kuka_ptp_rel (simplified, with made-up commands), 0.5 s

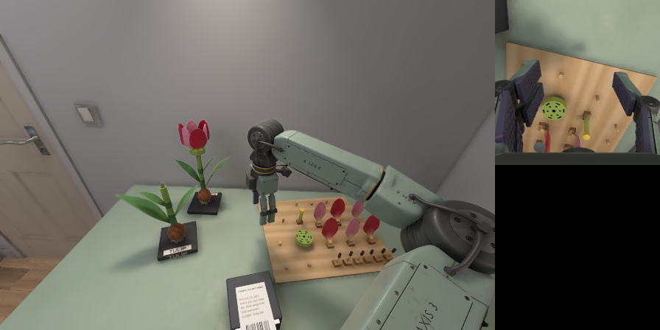R joints 47 104 -75 110 -72 98 122, 664 83 171, 0 1 -100, 83 56 1, 77. Torso joints 618. Base. Head 14 31. Camera 243 22 591, 83 21 -52, 24 -97 0

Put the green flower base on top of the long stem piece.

PTP_REL {A1 12.15, A2 -4.70, A3 -7.86, A4 2.94, A5 -12.54, A6 -3.59, A7 -14.06}
